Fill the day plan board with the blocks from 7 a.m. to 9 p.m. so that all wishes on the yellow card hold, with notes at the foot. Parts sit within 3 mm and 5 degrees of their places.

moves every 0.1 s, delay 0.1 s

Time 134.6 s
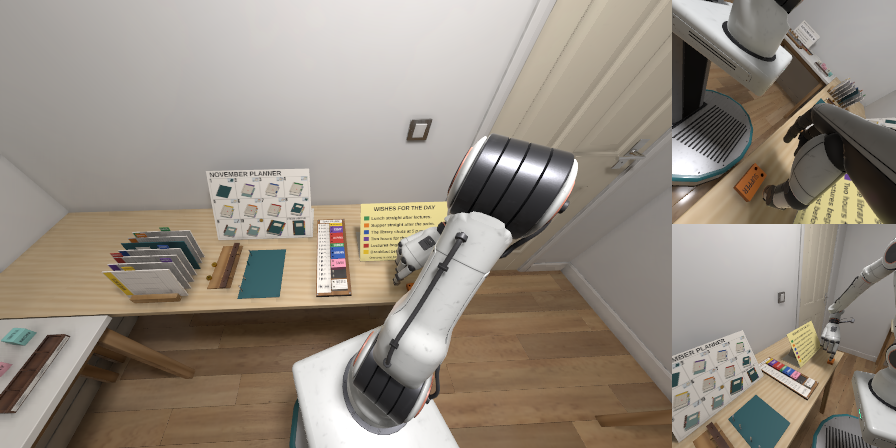C547 R565674354498600502404498473060t521511676i522622677m509562606r486557594l470555584e548542307

R518520501498514497500
R509519500499507498500
R502511500
hold
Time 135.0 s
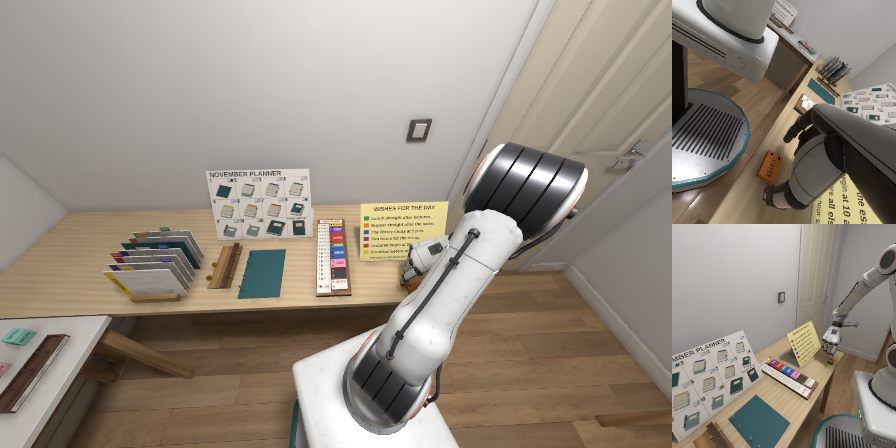C547 R570681354499600500401499487060t521511676i522622677m509562606r486557594l470555584e554545309

hold
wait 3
R499500500
hold
hold
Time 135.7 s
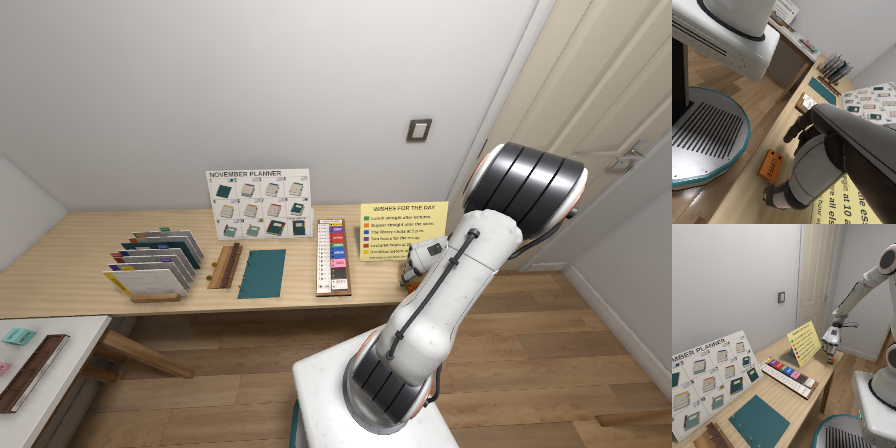C547 R570681354500600500401500486060t521511676i522622677m509562606r486557594l470555584e553544309

hold
R499507499t500507500i499493500
R499514498500501501500t500512500i499487500
R500516498t500512500i500487500
R501512499t500511500i500488500
